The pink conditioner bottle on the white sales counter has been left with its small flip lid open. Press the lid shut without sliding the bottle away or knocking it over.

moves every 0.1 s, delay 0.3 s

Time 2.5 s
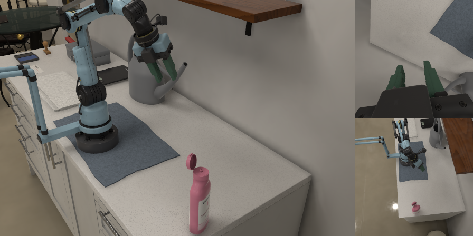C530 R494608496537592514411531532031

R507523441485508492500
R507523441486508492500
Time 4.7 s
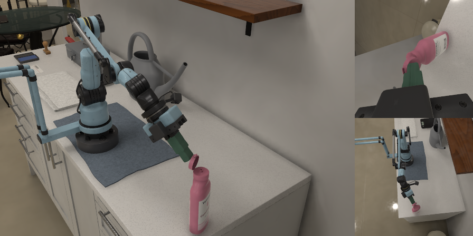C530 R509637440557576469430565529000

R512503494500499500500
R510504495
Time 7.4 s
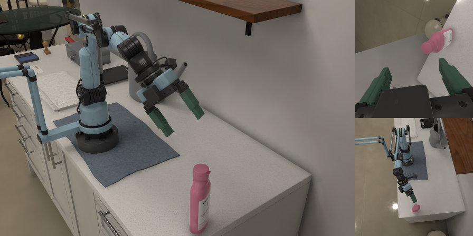C530 R506613442558576470429565527093

hold
hold
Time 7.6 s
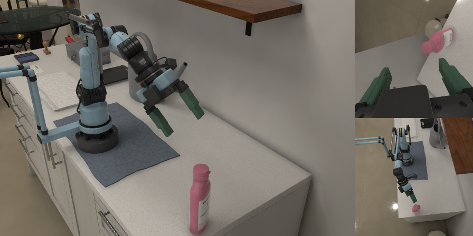C530 R506613442558576470429565526093

hold
hold
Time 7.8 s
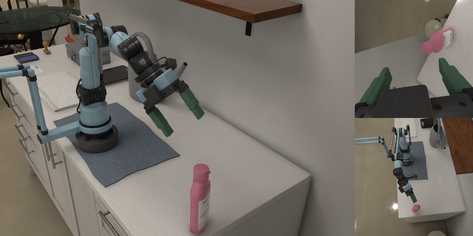C530 R506613442558576470429565526093

hold
hold
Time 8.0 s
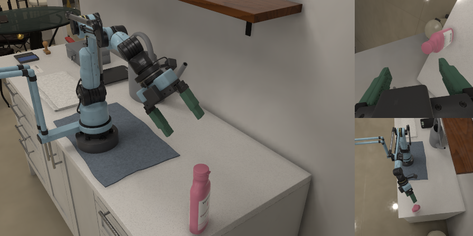C530 R506613442558576470429565526093

done
